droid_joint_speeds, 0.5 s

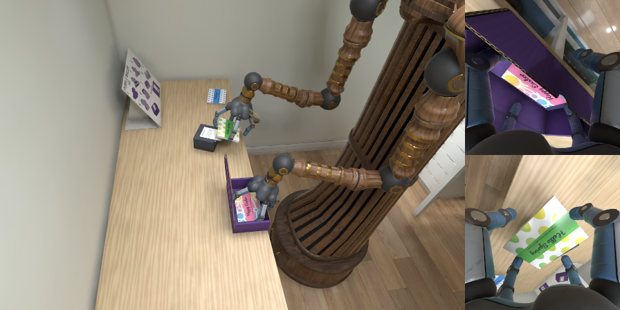R joints -25 -4 25 117 1 -95 13, 577 -250 124, 31 0 -95, 93 -21 30, 135, tips 0 -77 179, 79 0 179, 0 78 179, -79 0 179. L joints -19 -10 4 108 -4 -78 13, 543 145 22, 34 -1 -94, -94 3 -35, 157, tips 0 88 179, 88 1 179, 0 -89 178, -88 1 179. Torso joints 561. Base. Camera 787 828 1107, -14 -67 -73, -99 16 5

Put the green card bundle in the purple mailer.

[-0.18, -0.07, -0.26, 0.08, -0.14, -0.01, 0.32, 0.31, 0.000, 0.000, 0.000, 0.000, 0.000, 0.000, 0.000, 0.000, 0.000, 0.000, 0.000, 0.000, 0.01, 0.01, 0.00, 0.21, 0.00, -0.22, -0.02, 0.17, 0.000, 0.000, 0.000, 0.001, -0.002, 0.000, 0.001, 0.008, 0.001, 0.000, -0.002, 0.000, 0.001, 0.000, 0.000, 0.000]
